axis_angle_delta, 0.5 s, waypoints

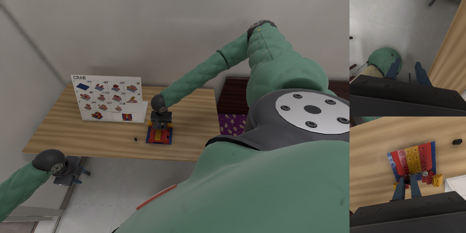R 512 -279 812, 0 0 -100, 67 74 0, 14. L 521 187 832, 0 0 -100, 74 -68 0, 40. Head -39 54. Camera 118 -47 1552, 45 -37 -82, -63 -78 0

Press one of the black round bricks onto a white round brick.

right position: 0.1 0.0 -0.7; rotation: -0.02 0.98 0.22 0.1; gripper: 0.0
left position: 0.0 0.0 0.0
head: 0.1 0.0
